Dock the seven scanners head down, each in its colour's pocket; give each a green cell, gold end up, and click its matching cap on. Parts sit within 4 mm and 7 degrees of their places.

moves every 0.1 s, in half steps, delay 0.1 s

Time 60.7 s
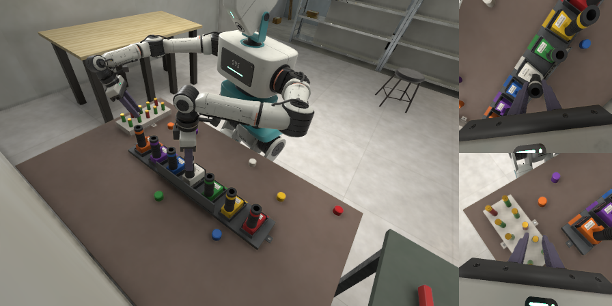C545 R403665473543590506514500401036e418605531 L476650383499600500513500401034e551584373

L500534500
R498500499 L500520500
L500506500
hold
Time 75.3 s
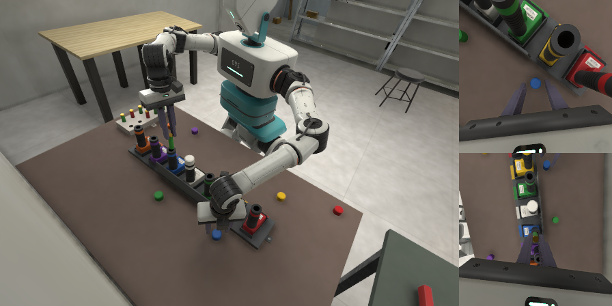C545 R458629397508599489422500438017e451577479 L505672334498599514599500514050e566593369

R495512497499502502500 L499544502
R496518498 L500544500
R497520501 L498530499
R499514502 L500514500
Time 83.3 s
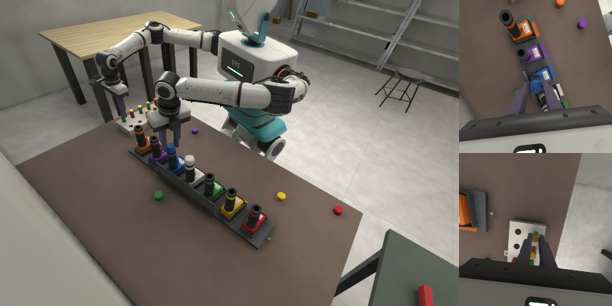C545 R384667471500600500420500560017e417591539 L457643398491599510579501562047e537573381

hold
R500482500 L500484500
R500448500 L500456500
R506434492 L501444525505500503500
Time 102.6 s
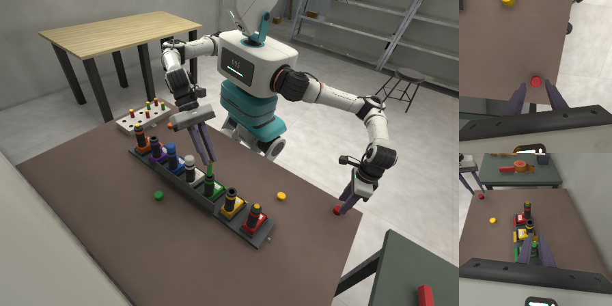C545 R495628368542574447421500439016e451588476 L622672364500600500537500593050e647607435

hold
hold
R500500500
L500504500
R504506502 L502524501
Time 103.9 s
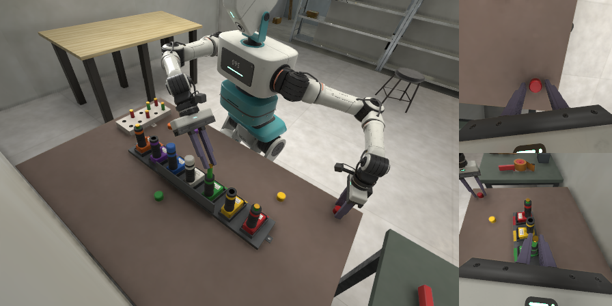C545 R496632368542574447421501439016e450591476 L623681364501600500537500593050e647609435

R500556500
R498554499
R500534500
R500516500
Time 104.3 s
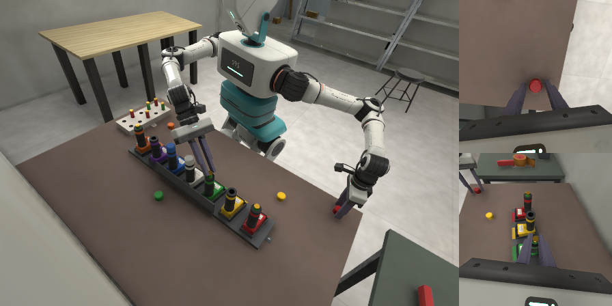C545 R496642368542574447421501439016e449595476 L623681364501600500537500593050e647609435

hold
hold
R499502502502500501534 L500500500500500500460
L500500500500500500460
L500500500500500500460
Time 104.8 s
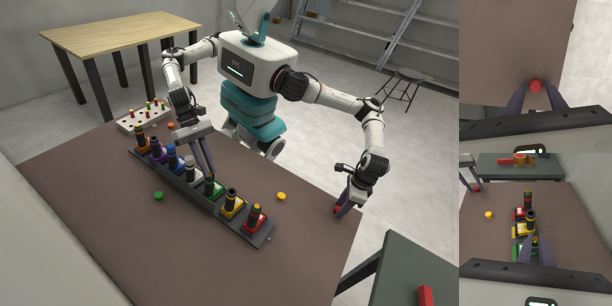C545 R496643368542574448421501439016e449596476 L623681364501600500537500593050e647609435

hold
L500500500500500500460
L500500500500500500490
R500486500 L500488500500500500490
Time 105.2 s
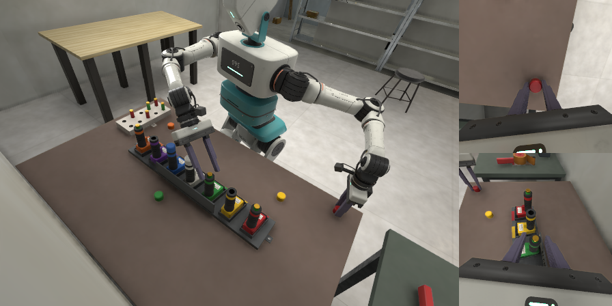C545 R496643368542574448421501439050e450596476 L623681364501600500537500593032e647609435

R499462497497500501500 L498468499500500500490
R491448518501496503500 L490460497
R474452554508488506500 L472466493
R460464583513482511500 L451470487e495496469
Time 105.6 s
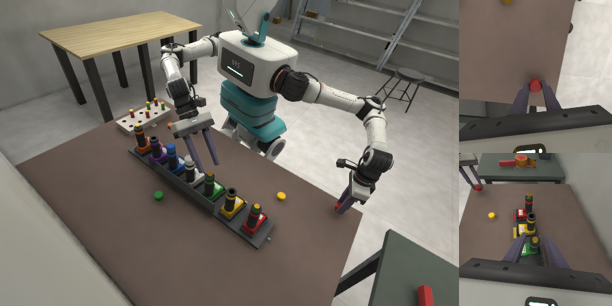C545 R493634373542576451423500436050e446591479 L620674363501600500537500593032e647607433

R453478597514480513500 L432464480e490502453
R451488605514480513500 L424458478
R448498606514478513500 L421456479
R448506606514478513500 L419458479
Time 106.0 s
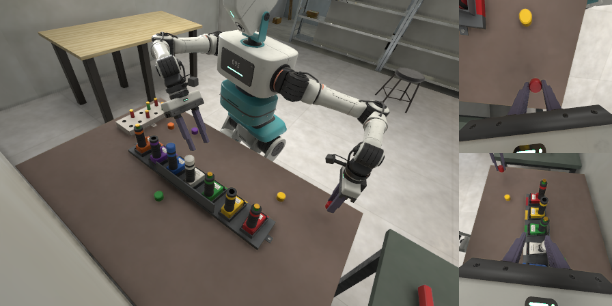C545 R484631392540584462432499427050e438587488 L606667360501600500537500593032e645606425

R448512606515478514500 L419458479e474492434
R449522604514480516500 L421458479e470496434
R450538603513480515500 L421456479
R450550598513478515500 L420456477
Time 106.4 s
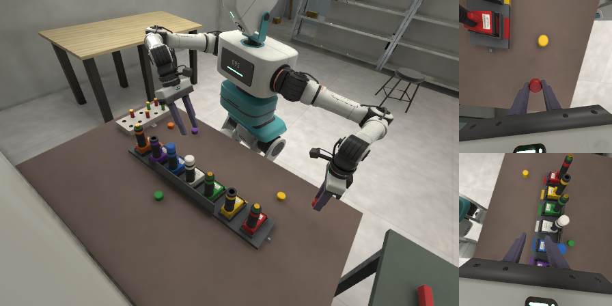C545 R473634415535591476444499417050e428585501 L588657355501600500537500593032e639604411

R452556594513478515500e475508552 L419458479
R453558593512480517500e476504559 L422458478
R453556593509480518500 L422458478
R451556592509480518500 L419456479
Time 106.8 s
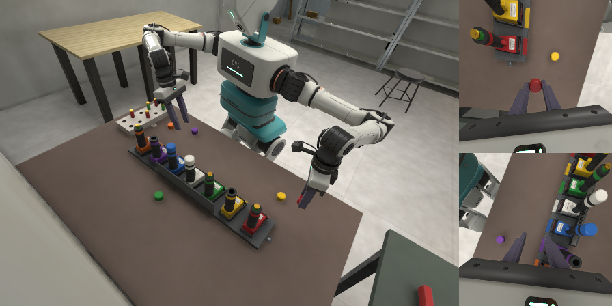C545 R462646436526596488458500409050e422587514 L571648350501600500537499593032e629600396

R452558590509480518500 L421458479
R452556590507480517500 L420460477
R452556590507480517500 L419462479
R450556589506480519500 L415472479
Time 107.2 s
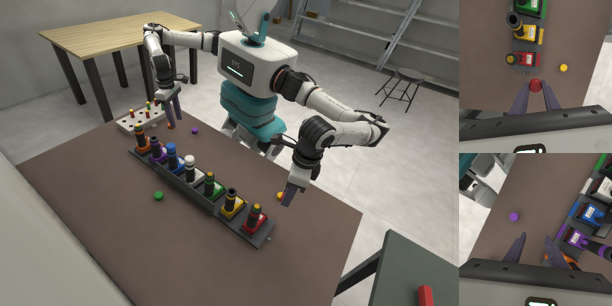C545 R451659456514599496472500404050e418590528 L553638345501600501537499593032e616595383

R451554587506480519500 L414490476
R458546577504482515500e500508564 L424504478
R469536558503488512500 L443510484e457488483
R482520533503492508500 L467508491
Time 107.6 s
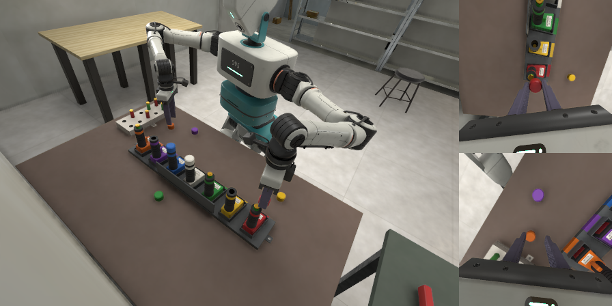C545 R441670473502600500486500401050e417593543 L536637341501600501537499593032e600592375

R493508514 L487504496
hold
hold
hold
hold
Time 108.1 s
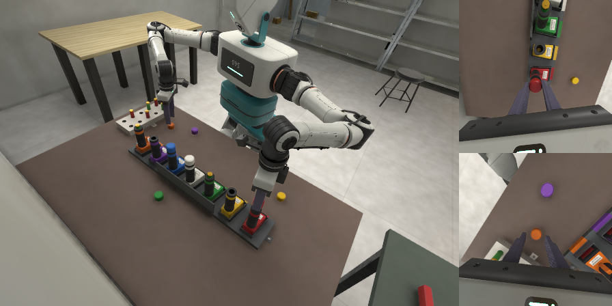C545 R440671476500600501488501401050e417594547 L533637340501600500537500593032e596591373

R499524497 L502506501
R498548495498502499500 L502514501
R500548496 L500520500
R499534497 L500524500
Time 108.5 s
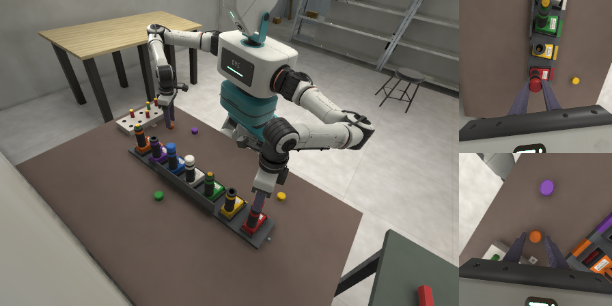C545 R440678476500600501487501401050e417596546 L533639340501600500537500593032e597591374

R500518500 L500524500
L500524500
L500526500
L500534500
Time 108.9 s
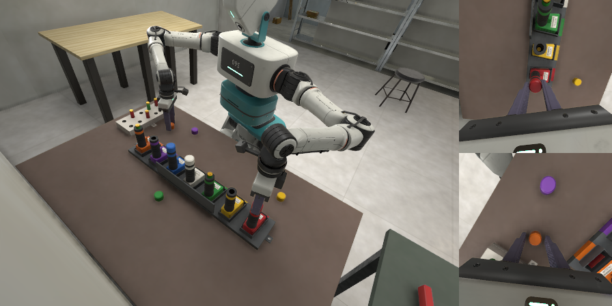C545 R440681476500600500487500401050e417598546 L533643340500600499537500593032e598592374

L500536500
L500530500
L502504501503500499500
L502478501
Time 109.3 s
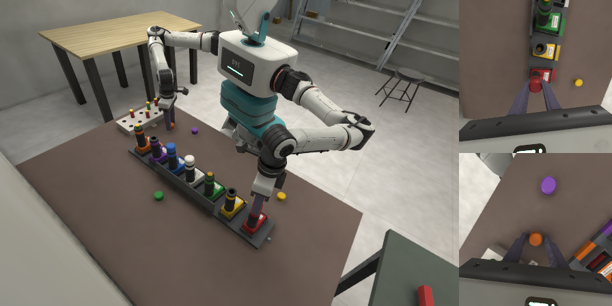C545 R440681476500600500487500401050e417598546 L533644340500600499537501593032e598592374

L502472501
hold
hold
hold
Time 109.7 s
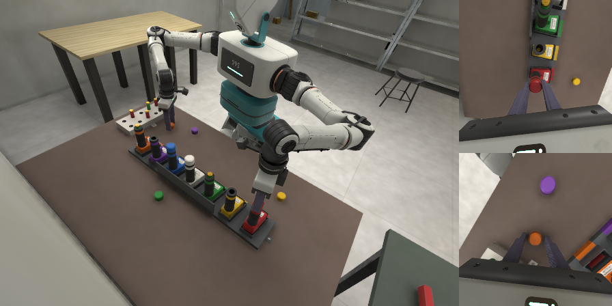C545 R440681476500600500487500401050e417598546 L533640340500600500537500593032e598592374

L500498500
hold
L500510500
L500524500
L500522500
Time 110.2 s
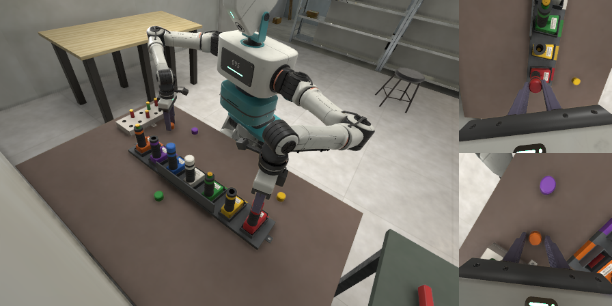C545 R440681476500600500487500401050e417598546 L533641340500600500537500593032e598592374

hold
hold
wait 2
R500500500499500502460 L500502500500500500518
R500500500499500502460
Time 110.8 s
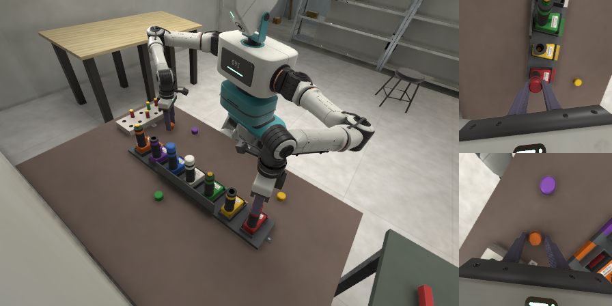C545 R440681476500600500487500401050e417598546 L533644340500600500537500593032e598593374

R500500500500500500460
hold
R500500500500500500465
hold
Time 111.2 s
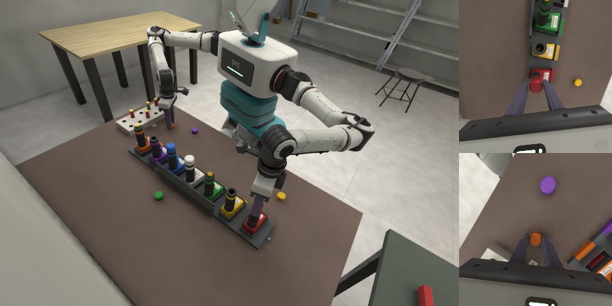C545 R440681476500600500487500401033e417598546 L533644340500600500537500593050e598593374

R500492500 L500490500
R500472500 L500462500
R498458495 L490448502500496500500
R494458486 L468460511500488500500
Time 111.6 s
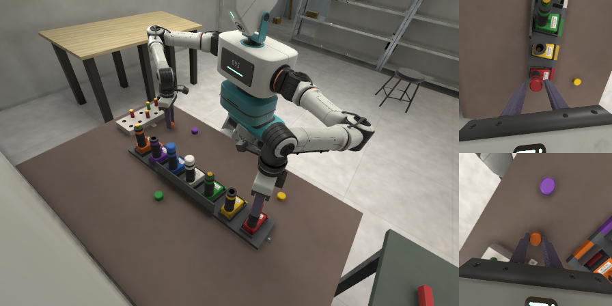C545 R440677476500600500487500401033e417596546 L533639340500600500537500593050e596591373

R488458474 L444478519500478500500
R485448462 L420482528500470500500e440478486
R483438454 L406480532500464500500e428476487
R481434453 L403480535500462500500e420480490
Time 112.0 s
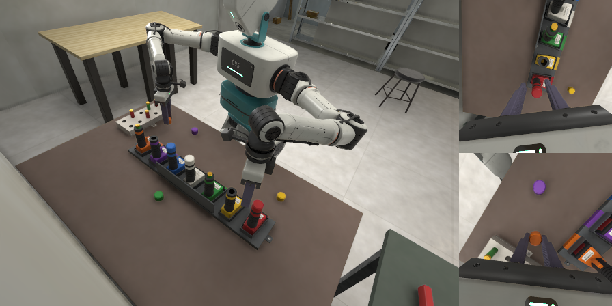C545 R438668470500600500487500401033e417593542 L522634344500600500523500597050e588588371

R481436453 L404492533500462500500e422482495
R481436453 L406508532499462502500
R481436453 L412528530499462502500
R483434454 L417548529500462500500
